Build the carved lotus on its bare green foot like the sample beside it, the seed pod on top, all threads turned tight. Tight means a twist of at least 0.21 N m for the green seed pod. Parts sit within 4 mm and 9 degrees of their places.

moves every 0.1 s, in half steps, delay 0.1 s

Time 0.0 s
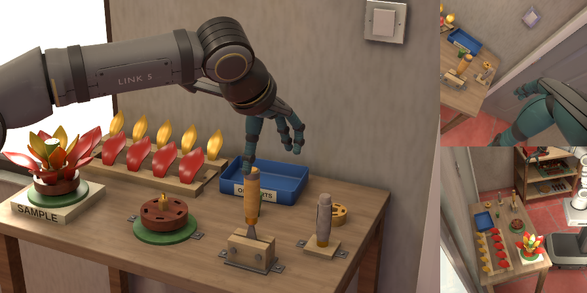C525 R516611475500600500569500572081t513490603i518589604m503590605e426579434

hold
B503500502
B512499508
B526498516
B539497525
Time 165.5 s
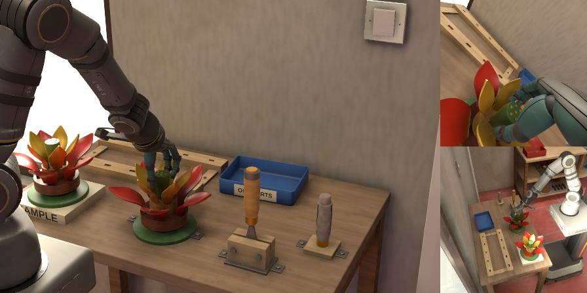C525 R467667564501600500541500591042t513512605i518567605m504566605e433563493

R504496499501348501500
R506498497501346501500
R504500496501344501500
R503502494499344501500
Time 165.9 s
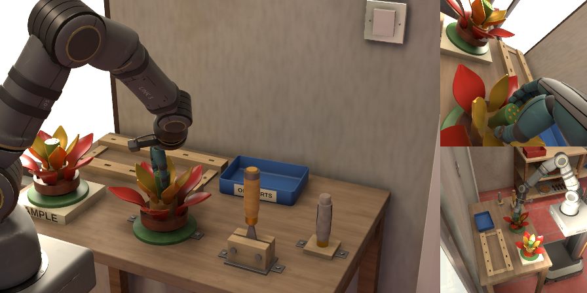C525 R467667565500600501463500593042t513512605i518567605m504566605e445568491

R503502494500344500500
R503502494499344499500
R504502496499344499500
R503502497497344500500
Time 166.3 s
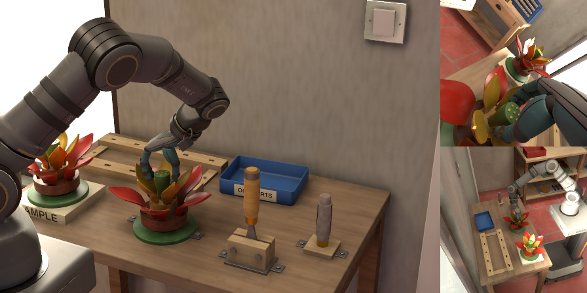C525 R467667564500600501406500535042t513512605i518567605m504566605e456580498

R501500499497344500500
R500500500497358500500
R500498500499380501500
R500498500499416501500
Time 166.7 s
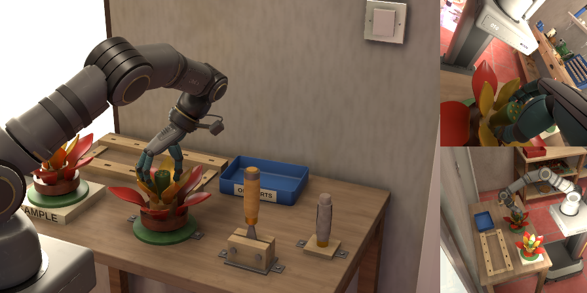C525 R468667564500600501410500456042t513512605i518567605m504566605e458591511

R500498500500452500500
R500498500500478500500
hold
hold
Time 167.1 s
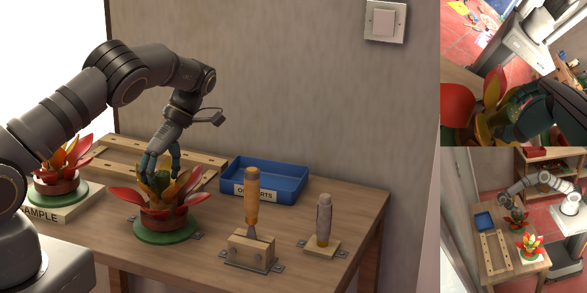C525 R468667564500600500426500433042t513512605i518567605m504566605e456594516

hold
Rt500501500i500499500
R500500500500502500500t500505500i500495500m500495500
R500500500500506500500
R500500500500512500500t500505500i500495500
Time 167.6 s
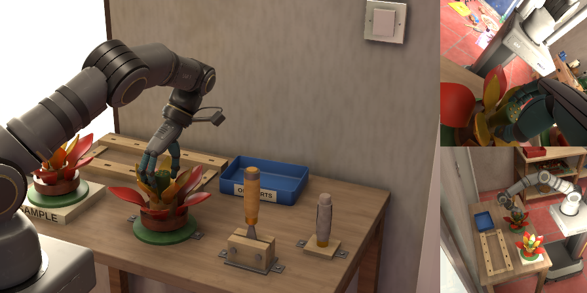C525 R468667564500600500426500433038t513514605i518564605m504564605e456594516

R500500500500522500500t500505500i500495500m500496500
R500500500500550500500t500505500i500495500m500496500
R500500500500580500500t500505500i500495500m500496500
R500498497500614500500t500500499i499499500m500496501
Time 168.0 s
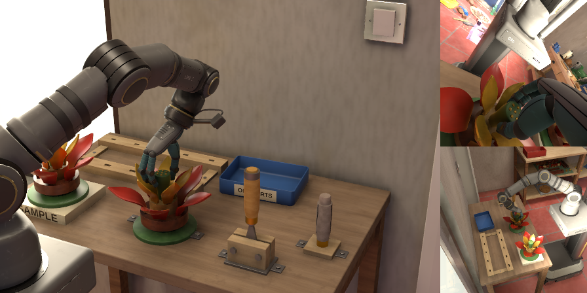C525 R468667564500600500417500445029t513518605i518559606m504559605e457593515

R499498499500638500500t501504499i499497499m500499500
R499498499500654500500t502512497i499492498m500498499
R500498500500660500500t502520496i500488497m500496498
R499498501501664501500t502521495i500488497m500495498
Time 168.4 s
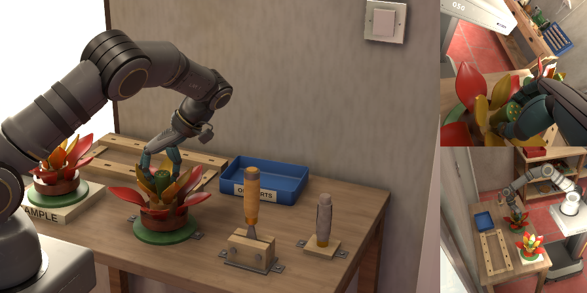C525 R467667564501600501401501512027t512518604i518558605m504558605e458587505

R499498501501664501500i499488497m500494498
R499498501501664501500i499487496
R499498501500664500500t503521494
R500498500500662500500
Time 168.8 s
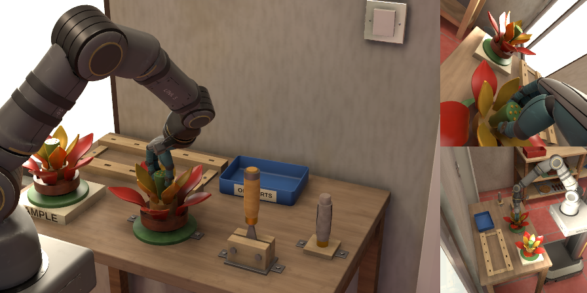C525 R467667564501600501445500584026t512519605i518557605m504557605e451574493

R500498500500662500500
R500500500500658500500
R501498501500654497500
R503498500500654497500
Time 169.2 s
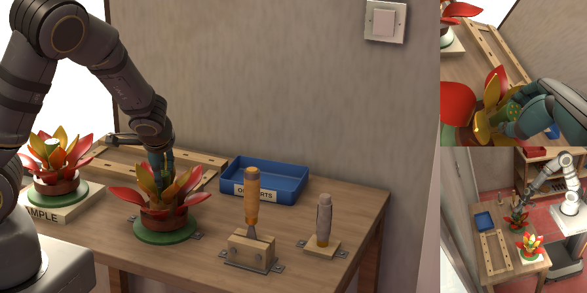C525 R467668564500600500528500596025t511519605i519557605m503558605e439565490

R503498500500656497500
R501498499500660500500e496516555
R500498500500662500500
R500498500499662501500
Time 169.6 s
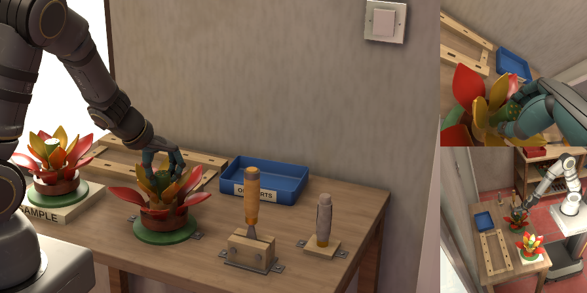C525 R468668564501600500590499544025t512519605i519557605m503557605e431563497

R500498500497662500500
R500498500497662500500
R500498500499662499500e546578583
R500498500499662499500
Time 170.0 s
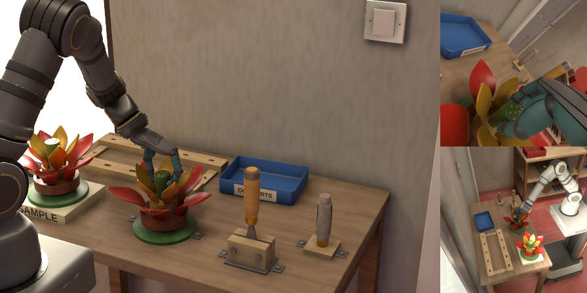C525 R468668564500600500591500459025t513519605i519557605m503557605e436571509

R500498500500662500500
R500498500500660500500
R500498500500658500500
R500498500499642501500
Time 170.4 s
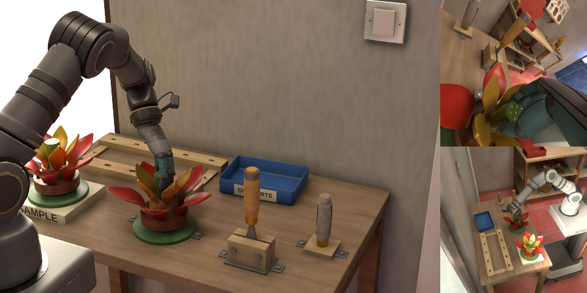C525 R468668564500600500528500404025t512519605i519557605m503557605e443583520

R500498500499618501500e542550505
R500498500499580501500
R500498500500546500500
hold
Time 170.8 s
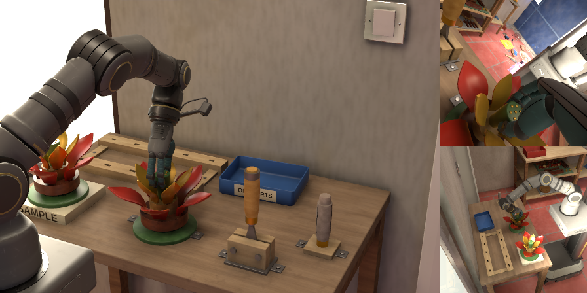C525 R468668564499600500468500405025t512519605i519557605m503558605e449591522

Rt504520494
hold
hold
R500498500500498500500t503517495i498489497m500495498
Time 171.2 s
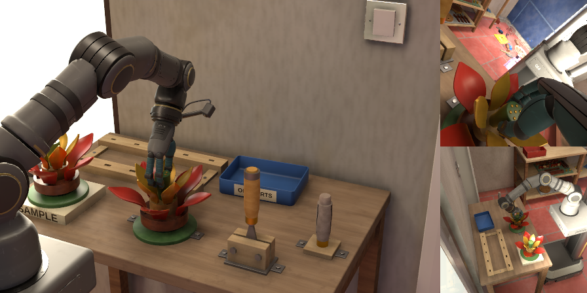C525 R468668564500600500463500407025t513520604i519557605m503558605e450592521

R500498500500490500500t501507499i499495499m500498499
R500498500500464500500t500499500i501500500m500501500
R500498500499432499500i501501500
R500498500500396497500t499498500i500501500m500502500
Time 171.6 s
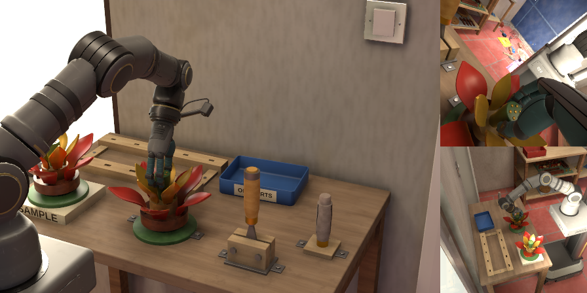C525 R468668564500600500472500404028t513518605i519559606m503558605e450592521

R500498500500372497500t499498500i500502500m500502500
R500498500500356500500t499496500i500504500m500505500
R500498500499350501500t500494500i500507500m500507500
R499498501499346501500t500495500i499506500
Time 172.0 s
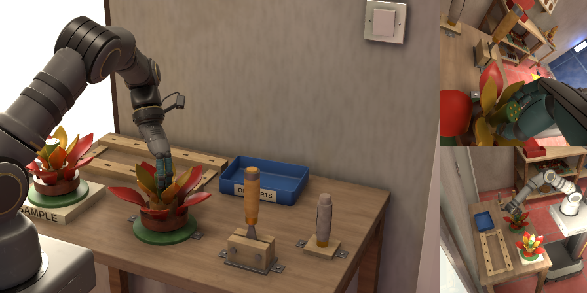C525 R468668564501600500536500407034t513515605i519562606m503562605e445585520

R500498500499346499500t500497500
R499498501499346499500
R499500499499346499500
R499500499499348501500
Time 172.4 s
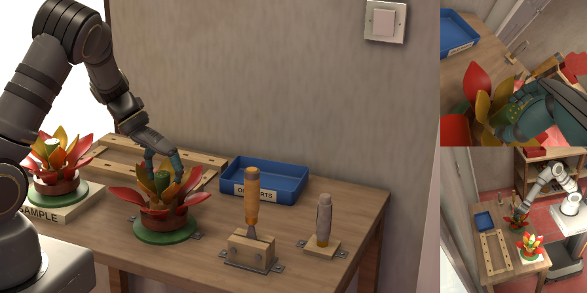C525 R468667565501600500593500463042t513512605i518567606m503567605e440574511

R496500498499346501500e464448416
R496500498499346501500t500501500
R496500498500346500500
R494500497500346500500
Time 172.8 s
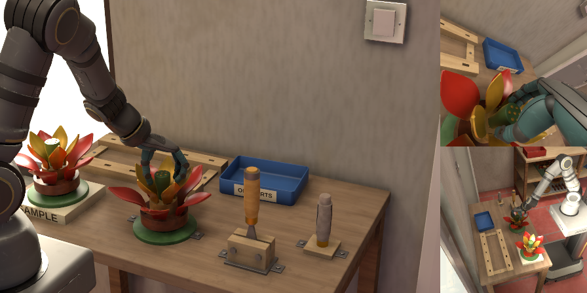C525 R468667565501600500590499543042t513512605i518567606m503567605e435565499

R496500496499348501500
R497500497499348501500e532508482
R500500497499348501500
R503500497500346503500
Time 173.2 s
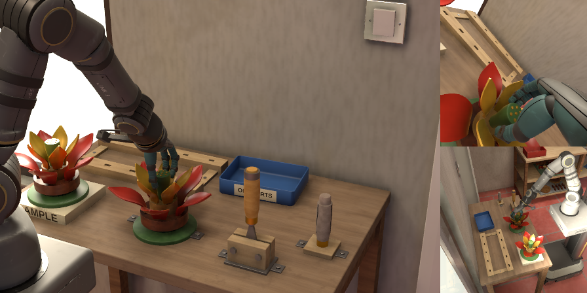C525 R467667565501600499530500595042t513512605i518567606m503567605e434563492

R504500496500346503500
R505500493499346501500
R505502493499348501500
R503502494499348501500
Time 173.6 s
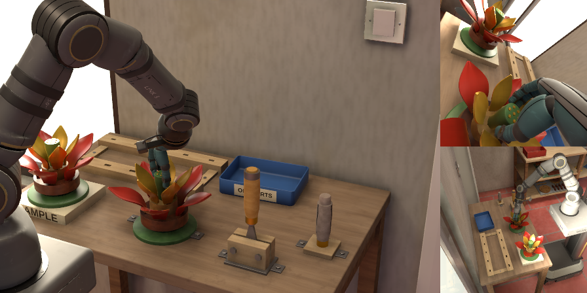C525 R467667565501600500451500587042t513512605i518567606m503567605e445569494

R503502494499348501500
R502500496497348500500
R502500496497348500500
R503500497497348500500
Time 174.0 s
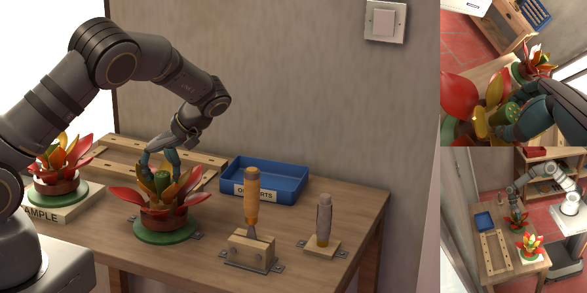C525 R467667564501600501403501524042t513512605i518567606m503567605e455581502

R501500499497352500500
R501498501499372501500
R500498500499396501500
R499498501499432501500
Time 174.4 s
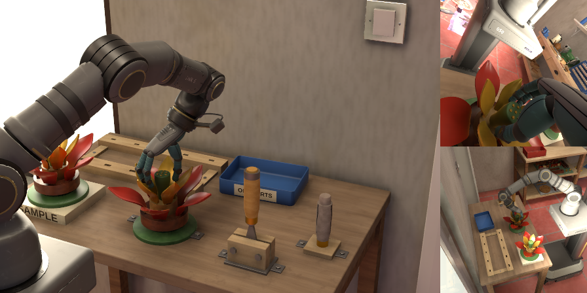C525 R468668564500600500413501450042t513512605i518567606m503567605e456591514

hold
hold
hold
hold
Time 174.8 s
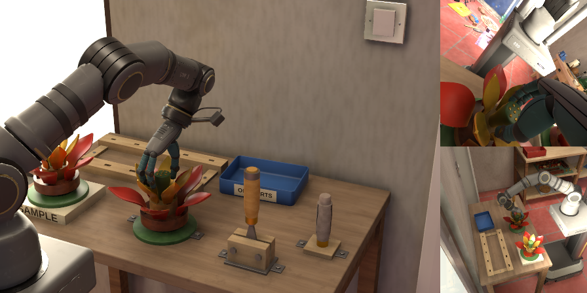C525 R467667564500600500426500432042t513512605i518567606m503567605e454593518

hold
R501500499500502500500t500505500i500495500m500495500
R501500499500506500500
R501500499500512500500t500505500i500494500m500495500
R500498500500522500500t500505500i500494500m500495500
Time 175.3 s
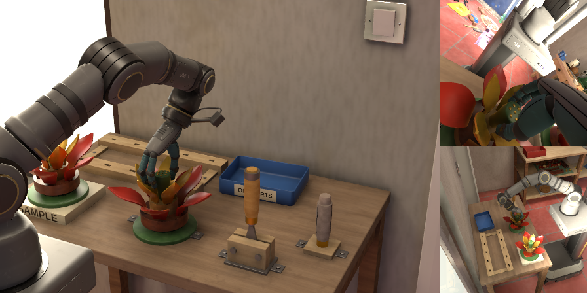C525 R468668564500600500426500433034t513516605i518563606m503563605e454593518

R500498500500550500500t500505500i500494500m500495500
R500498500500580500500t500500499i500494500m500495500
R500500500501614499500i500499499m500495500
R500500500501638499500t501505499i499496499m500499500
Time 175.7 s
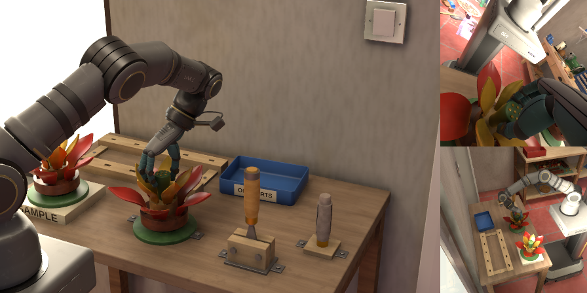C525 R467668564500600500410500456028t512517605i518558606m503558605e456592515

R501498501500654500500t501514498i499492498m500498499
R503498500501662501500t502521496i499488497m500497498
R503498500501664501500t502522494i499486496m500495498
R503498500501664501500e441416432
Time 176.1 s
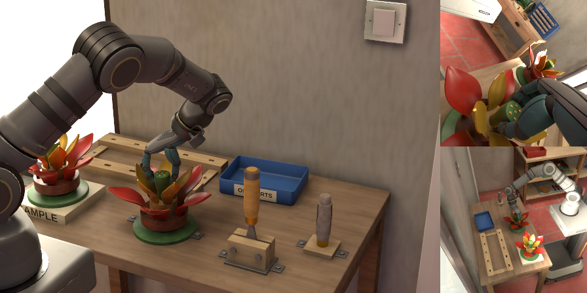C525 R467668564501600500406501533026t512519605i518558606m503557605e456583504

R503498500501664501500m501494498
R503498500501664501500t503520494i499486496
R503498500500664500500
R503498500500662500500
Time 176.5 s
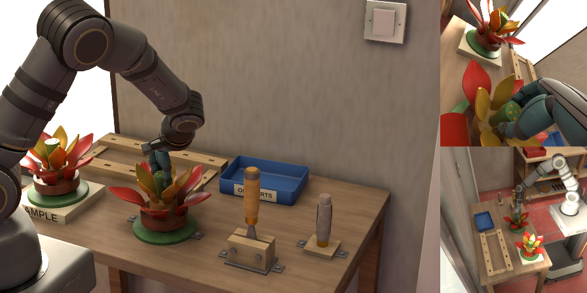C525 R467668564500600501465499594025t512519604i518557605m504557605e447570494

R503498497500662500500
R503498497499662499500
R502498496499662499500e481494512
R502498496499662499500
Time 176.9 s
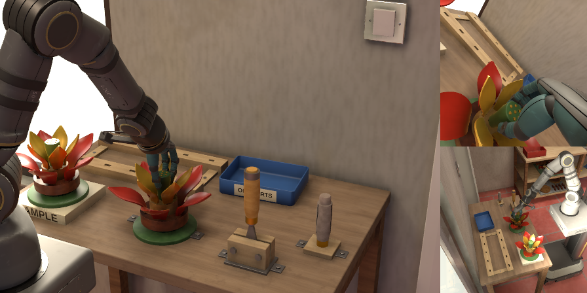C525 R468668565500600500549500587025t512518604i518556605m504556605e437564491

R502498496500662500500
R502498496500662500500
R500498497499664499500
R500498497499664499500
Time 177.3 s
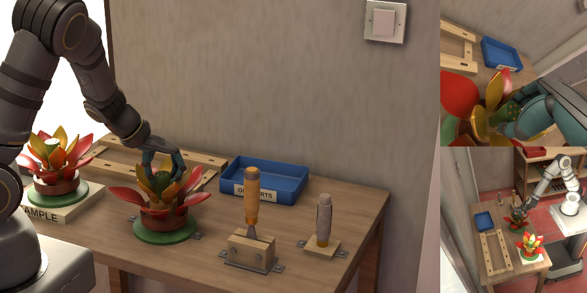C525 R468668564500600501598500520025t512518604i518557605m504556605e438566497

R499498499499664499500
R499498499499662499500
R499498499497662500500
R499498499497662500500
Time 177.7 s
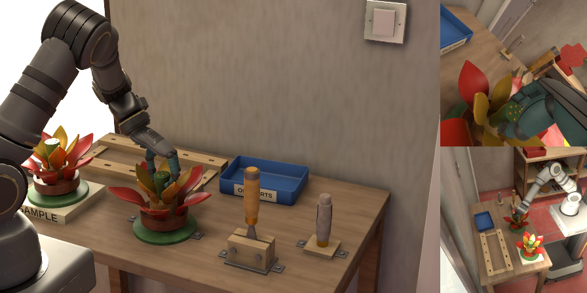C525 R468668564501600501578500437025t511519604i518557606m504556605e443576511

R499498499499662501500
R500498500500656500500
R500498500500638500500
R500498500500612500500
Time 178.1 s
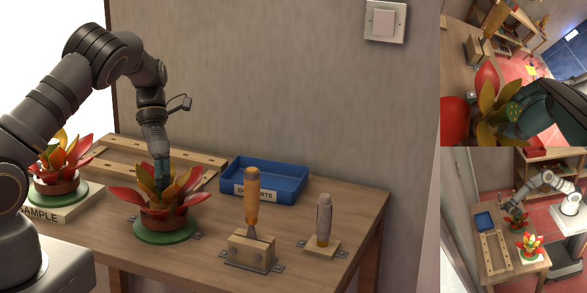C525 R468668564500600500504500400025t511519604i518557606m504557605e448588520

R500498500500574500500
hold
Rt505521494m500495498
hold
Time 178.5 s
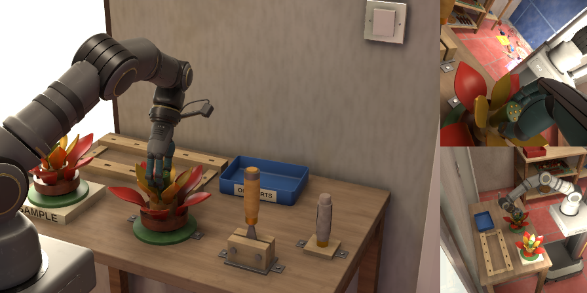C525 R468668564501600500464500407025t511519604i518557606m504557605e451592521

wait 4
R501496499
hold
hold
R501496499500498500500t502516496i500490497m500496498
R501496499500490500500t501505499i500496499m500499499
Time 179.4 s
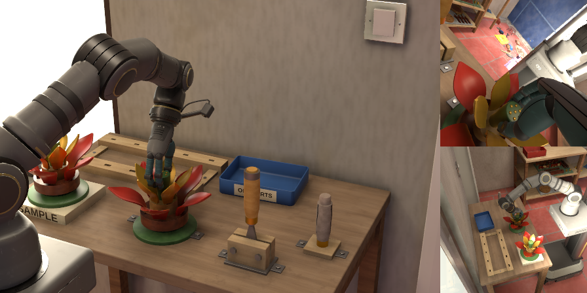C525 R468668564501600500464500407025t512519604i518557606m503557605e452592520

R504496499500462500500t500499500i500501500m500501500
R504496499500428500500t500499500m500501500
R504498499500390500500t500498500i500502500m500502500
R501500501500362500500t500498500i500502500m500502500
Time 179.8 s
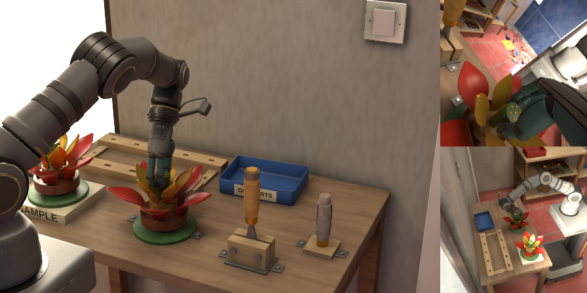C525 R468668564501600500478500402029t512517605i518559606m503559605e451591521

R499500501499346499500t500495500i500507500m500506500e473438468
R499498501499340499500t500494500i500507500m500507500
R499498501497338500500t500496500
R500498500497338500500t500499500
